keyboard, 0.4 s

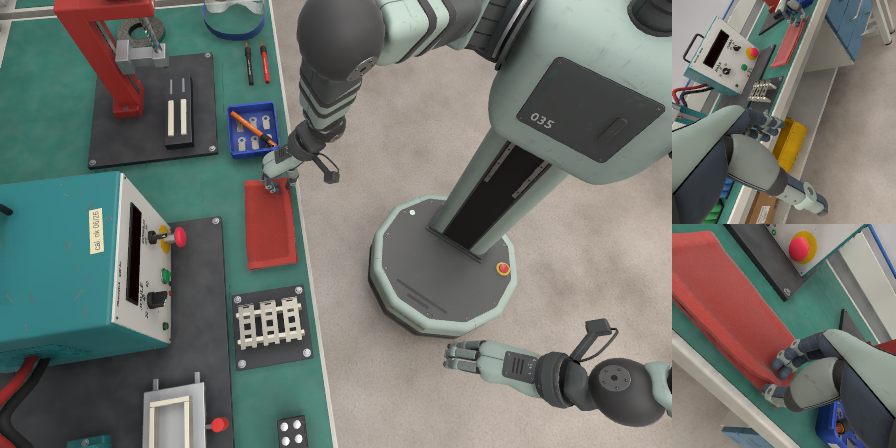R -92 743 425, 1 100 -1, -99 0 -16, 16, tips 13 26 105, 20 55 105, 5 54 105, -8 34 55. L 248 640 57, -1 100 1, 94 1 -35, 81, tips 13 10 103, 18 -89 104, 3 -89 105, -11 -90 102. Camera 760, 3 91 41, 100 -3 0

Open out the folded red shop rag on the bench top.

R> a5 x16 thumb 0 6 0 index 0 -6 0 middle 0 -6 0
